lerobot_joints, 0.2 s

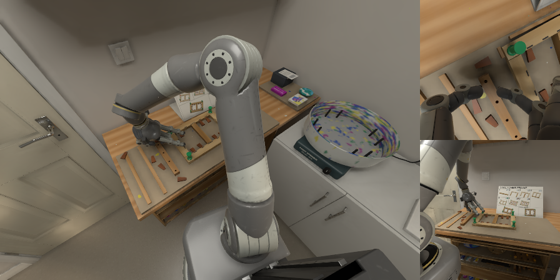R joints 12 32 50 107 -62 67 145, 555 197 58, 14 -15 -98, -24 -96 11, 24, tips 0 -25 158, 30 125 157, 0 23 160, -30 122 159. Torso joints 706. Camera 11 130 690, 59 -22 -78, -35 -94 0
{"j1.pos": 11.9, "j2.pos": 32.0, "j3.pos": 50.1, "j4.pos": 107.0, "j5.pos": -62.3, "j6.pos": 67.4, "j7.pos": 144.6, "grip.pos": 16, "thumb_x.pos": 0.0, "thumb_y.pos": -25.2, "thumb_z.pos": 158.1, "index_x.pos": 30.3, "index_y.pos": 124.6, "index_z.pos": 157.0, "middle_x.pos": 0.0, "middle_y.pos": 22.6, "middle_z.pos": 160.4, "ring_x.pos": -30.3, "ring_y.pos": 122.0, "ring_z.pos": 159.4, "t1.pos": 706.1}

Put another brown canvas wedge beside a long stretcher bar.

{"j1.pos": 2.9, "j2.pos": 33.8, "j3.pos": 48.1, "j4.pos": 103.7, "j5.pos": -64.5, "j6.pos": 70.7, "j7.pos": 155.4, "grip.pos": 16, "thumb_x.pos": 0.0, "thumb_y.pos": -24.3, "thumb_z.pos": 158.1, "index_x.pos": 30.3, "index_y.pos": 124.6, "index_z.pos": 156.9, "middle_x.pos": 0.0, "middle_y.pos": 22.7, "middle_z.pos": 160.3, "ring_x.pos": -30.3, "ring_y.pos": 125.7, "ring_z.pos": 155.8, "t1.pos": 706.9}
